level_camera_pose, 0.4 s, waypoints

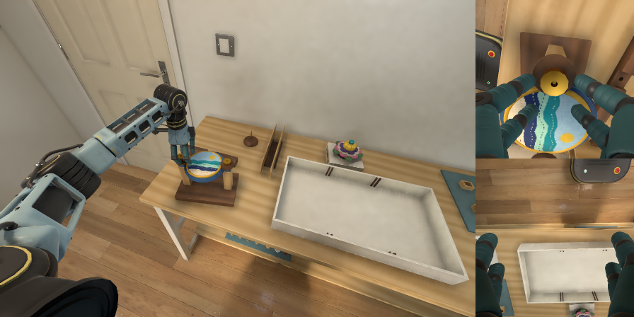R 425 310 35, 0 100 0, -94 0 34, 112, tips 19 -66 131, 19 66 131, -19 66 131, -19 -66 131. L -184 501 501, 0 100 0, 4 0 100, 39, tips 18 27 131, 19 -27 131, -19 -26 131, -19 27 131. Base. Head 20 46. Camera 681, 0 72 70, 100 0 0
R606578259500600500406500534112t500500500i500500500m500500500r500500500 L454625375500600500504500600039t500500500i500500500m500500500r500500500 B500500500 E500500

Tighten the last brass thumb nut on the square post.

L452625379500600500415500553039 B499500501
